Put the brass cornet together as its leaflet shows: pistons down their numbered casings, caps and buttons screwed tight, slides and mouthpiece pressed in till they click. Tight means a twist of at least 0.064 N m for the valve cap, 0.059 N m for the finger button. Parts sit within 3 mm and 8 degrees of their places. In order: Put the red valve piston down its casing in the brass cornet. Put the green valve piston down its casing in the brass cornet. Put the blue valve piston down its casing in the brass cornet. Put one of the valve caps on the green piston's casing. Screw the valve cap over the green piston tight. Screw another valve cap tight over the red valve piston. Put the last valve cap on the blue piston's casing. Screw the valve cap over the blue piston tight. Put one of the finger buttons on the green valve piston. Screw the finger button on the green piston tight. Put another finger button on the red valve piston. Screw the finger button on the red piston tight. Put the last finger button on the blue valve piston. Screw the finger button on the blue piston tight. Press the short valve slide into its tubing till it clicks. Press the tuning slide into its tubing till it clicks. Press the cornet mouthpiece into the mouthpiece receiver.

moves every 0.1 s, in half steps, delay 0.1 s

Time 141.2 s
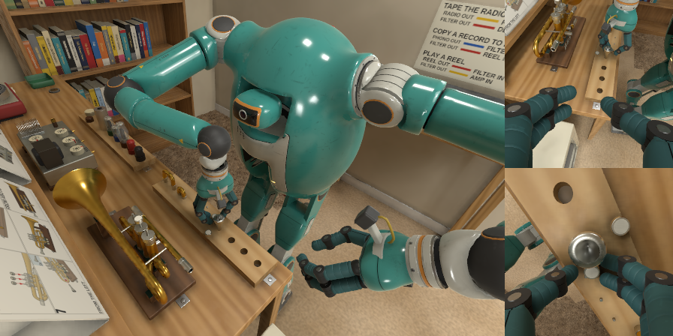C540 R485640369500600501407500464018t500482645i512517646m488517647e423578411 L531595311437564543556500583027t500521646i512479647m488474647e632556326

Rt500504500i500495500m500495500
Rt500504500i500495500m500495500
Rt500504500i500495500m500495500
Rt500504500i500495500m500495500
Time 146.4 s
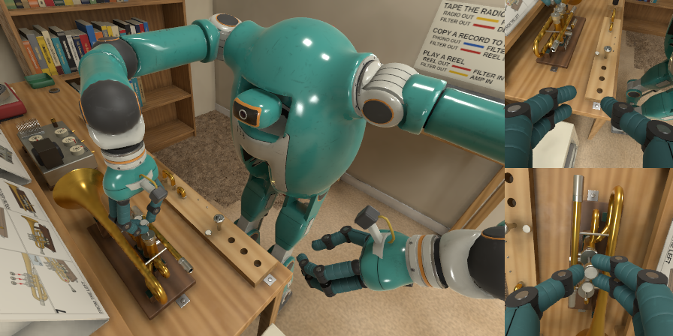C540 R456604332500600500443500418006t500487644i512511646m488511646e427553401 L531595311437564543556500583027t500521646i512479647m488474647e632556326

R499504502
R499506502
R500510500
R500512500
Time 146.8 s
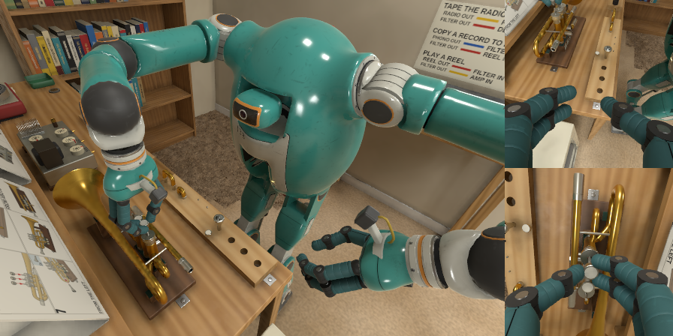C540 R456604332500600500443500418006t500487644i512511646m488511646e427553401 L531595311437564543556500583027t500521646i512479647m488474647e632556326

R500510500
R500508500
R500506500
R500506500500502500500
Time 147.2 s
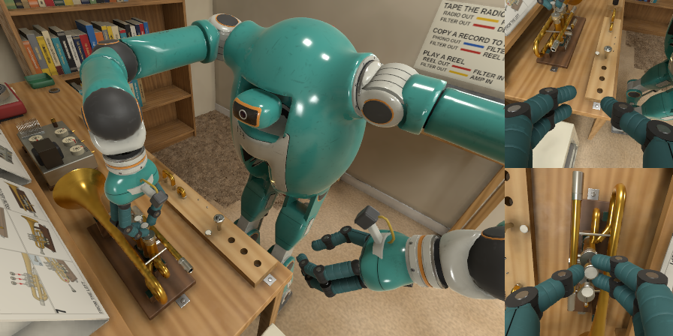C540 R456607332500600500443500418006t500487644i512511646m488511646e427555401 L531595311437564543556500583027t500521646i512479647m488474647e632556326

R500504500500514500500
R502502500500526500500
R500502500500530500500
R500502500500530500500
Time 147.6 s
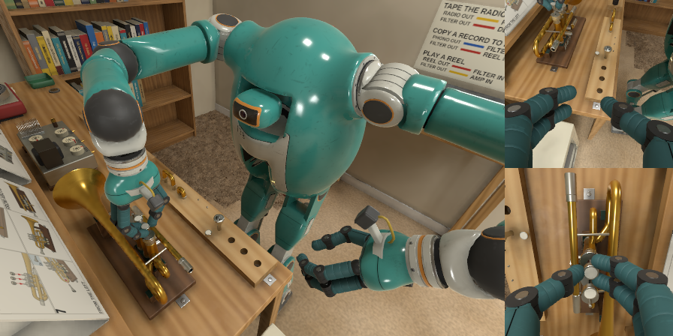C540 R456607332500600500433500426006t500487644i512511646m488511646e427555401 L531595311437564543556500583027t500521646i512479647m488474647e632556326

R500502500500520500500
hold
hold
Rt500506498i500496499m500495498
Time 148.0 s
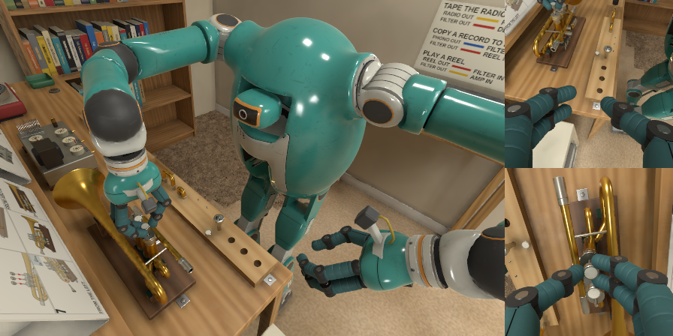C540 R456607332500600500425500434007t500487645i512511646m488511646e427555401 L531595311437564543556500583027t500521646i512479647m488474647e632556326

Rt500502499i500499499m500498499
Rt500499500i500501500m500501500
Rt500498500i500502500m500502500
Rt500497500i500503500m500503500
Rt500496500i500504500m500504500
Ri500504500m500504500
Ri500504500m500504500
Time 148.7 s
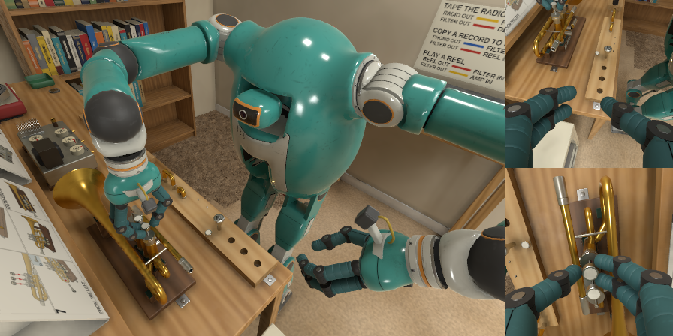C540 R456607332500600500425500434015t500482645i512515646m488515646e427556401 L531595311437564543556500583027t500521646i512479647m488474647e632556326

R496498501500498500500m500503500
R476500504500490500500t500499500e490492509
R464502503502484500500t500499501i500501501
R497502478502488500500
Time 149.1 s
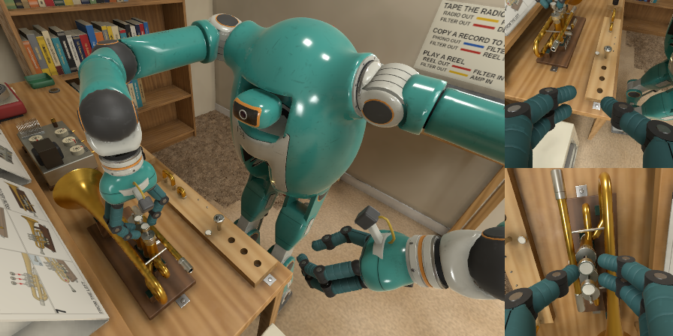C540 R453607333500600500428500430019t500481645i512518646m488518646e426555402 L531595311437564543556500583027t500521646i512479647m488474647e632556326

R543500456m500501500
R563498472
R546500511
R494502551
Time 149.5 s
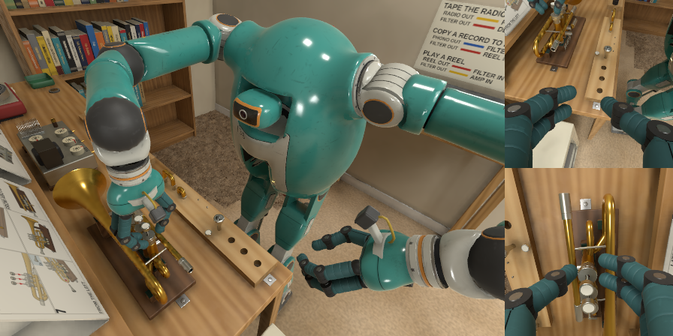C540 R461607328500600501431501427021t500480646i512518647m488518646e432554397 L531595311437564543556500583027t500521646i512479647m488474647e632556326

R448500563
R438502532m500494499
R457502486
R508500449500500500500
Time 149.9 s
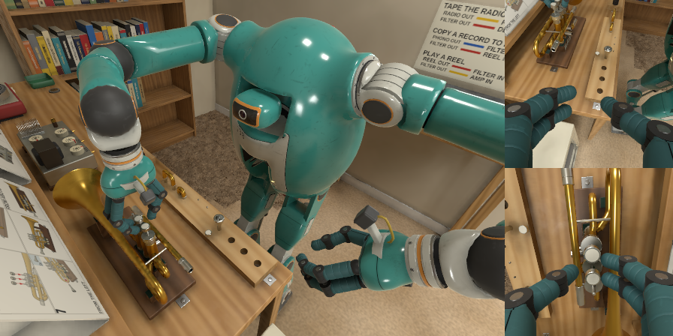C540 R452607336500600500431500428022t500480646i512520647m488520647e423556405 L531595312437564543556500583027t500521646i512479647m488474647e632556326

R547500441e555488449
R559500473
R541500514
R492500551
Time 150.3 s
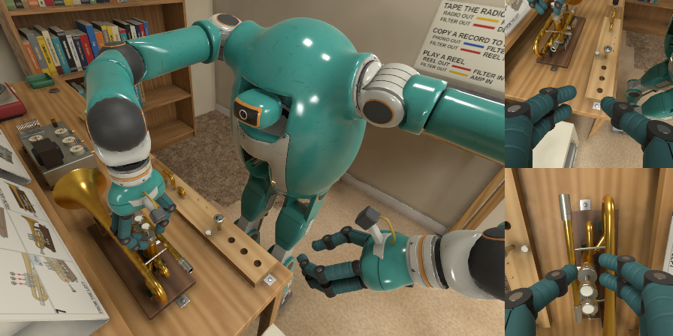C540 R461607328500600501431500427021t500480646i512519647m488519647e432554397 L531595311437564543556500583027t500521646i512479647m488474647e632556326

R450500562
R440502532
R457502486m500497499
R506500449
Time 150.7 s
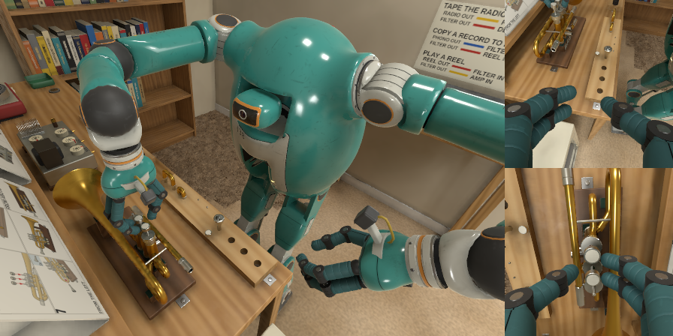C540 R452607336500600500431500428022t500480646i512520647m488520647e423555405 L531595312437564543556500583027t500521646i512479647m488474647e632556326

R547500441
R559500473
R543500514e498496500
R494500551e458498537
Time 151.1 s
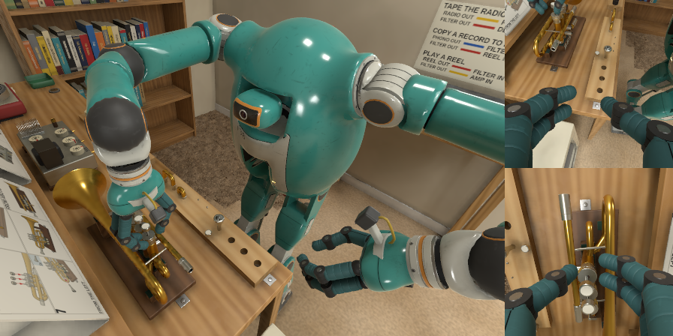C540 R461607328500600501431501427021t500480646i512519647m488518646e432555397 L531595311437564543556500583027t500521646i512479647m488474647e632556326

R448500563
R438502532
R457502486
R506500449i500498499
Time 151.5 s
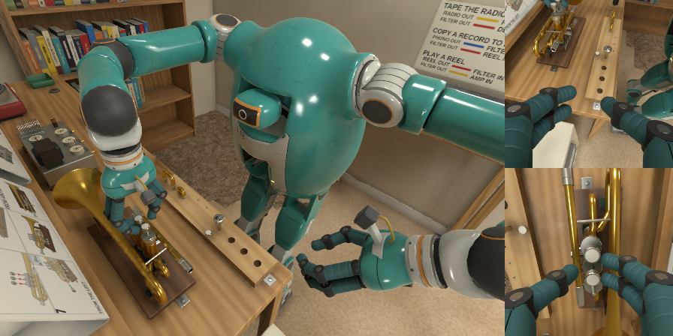C540 R452607336500600500431500428022t500480646i512520647m488520647e423555405 L531595312437564543556500583027t500521646i512479647m488474647e632556326

R547500441
R559500473
R543500516
R495500553
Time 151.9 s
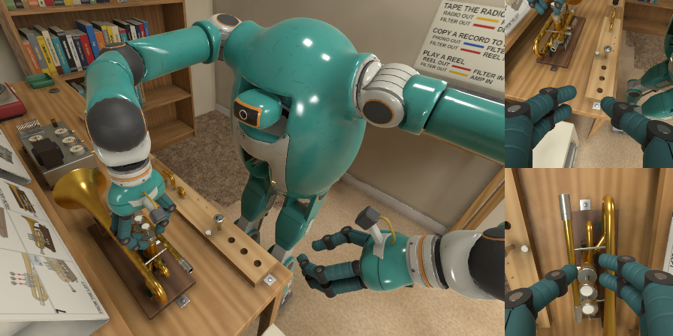C540 R462607329500600501431500427021t500480646i512518647m488518646e431555398 L531595311437564543556500583027t500521646i512479647m488474647e632556326

R447500561e442500556
R437502530
R457502486
R506500451
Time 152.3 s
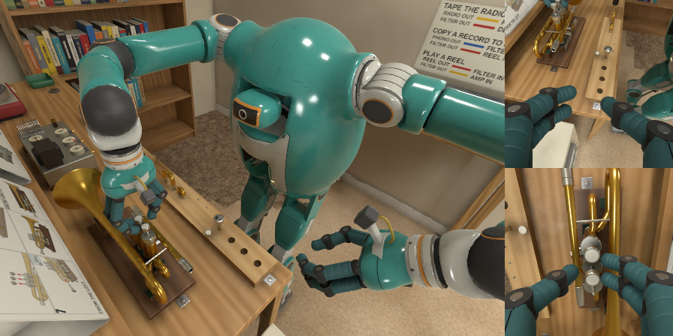C540 R452607336500600500431500427022t500480646i512520647m488520647e423555405 L531595312437564543556500583027t500521646i512479647m488474647e632556326

R547500443
R559500473t500501499
R543500514
R494500551
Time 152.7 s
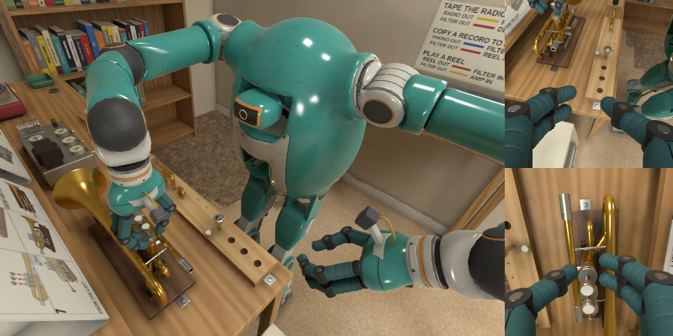C540 R461607328500600501431501427022t500480646i512519647m488518646e432555397 L531595311437564543556500583027t500521646i512479647m488474647e632556326

R448500563
R437502530e464496536
R457502486
R506498449
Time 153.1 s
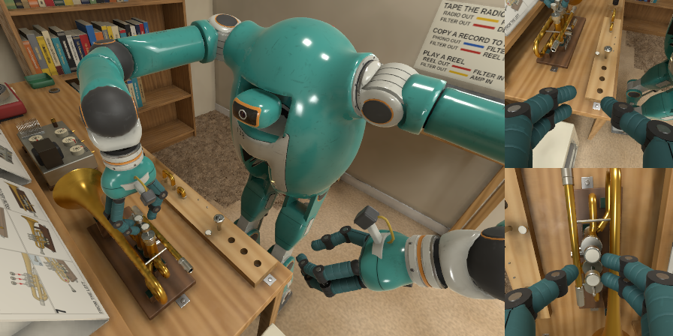C540 R452607336500600500431500427022t500480645i512520647m488520647e423555405 L531595312437564543556500583027t500521646i512479647m488474647e632556326

R547500443
R559500473
R543500514
R492500551
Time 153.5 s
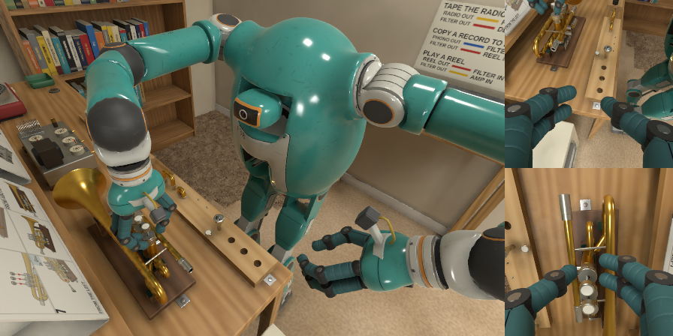C540 R462607329500600501431500427022t500480645i512519647m488518646e431555398 L531595311437564543556500583027t500521646i512479647m488474647e632556326

R448500563
R438502532
R457502486
R506498449
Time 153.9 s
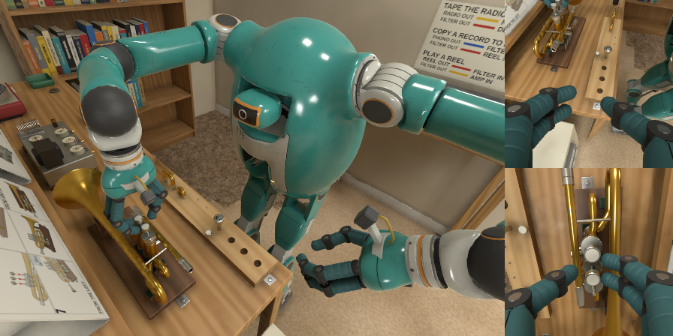C540 R452608336500600500431500428023t500480645i512520647m488520647e423556405 L531595312437564543556500583027t500521646i512479647m488474647e632556326

R547498441e557488447
R559500473e535492468
R543500514t500504499e498498500
R495502553
